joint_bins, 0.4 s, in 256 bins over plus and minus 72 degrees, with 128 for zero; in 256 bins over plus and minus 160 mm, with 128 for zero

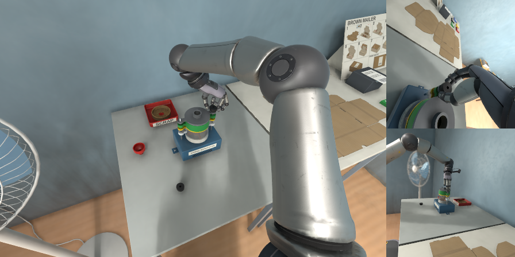R joints 130 23 29 73 -65 -97 139, 529 -273 174, 1 0 -100, -44 -90 0, 23, tips 14 21 104, 19 56 105, 6 57 105, -8 36 46. Torso joints 628. Base. Head -22 48. Camera 124 -31 580, 62 -26 -74, -38 -92 0

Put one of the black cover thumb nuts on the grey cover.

150 150 123 168 91 168 78 104 128 125 128 128 131 128 128 131 128 128 127 131 128 128 128 128 128 128
